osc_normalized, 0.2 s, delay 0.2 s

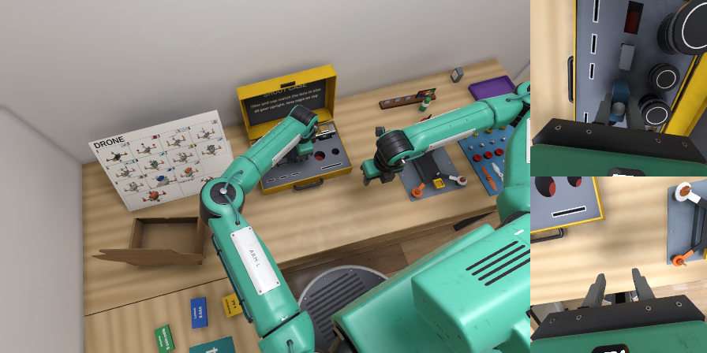R 401 -206 151, 0 0 -100, -26 -97 0, 46. L 629 -76 91, 0 0 -100, 97 -26 0, 24. Base. Camera 189 226 1097, 39 -14 -91, -49 -87 -8

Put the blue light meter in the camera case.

[0.000, 0.000, 0.000, 0.000, 0.000, 0.000, 0.16, 0.000, -0.001, -0.019, 0.000, 0.000, 0.000, 0.99, 0.000, 0.000, 0.000]
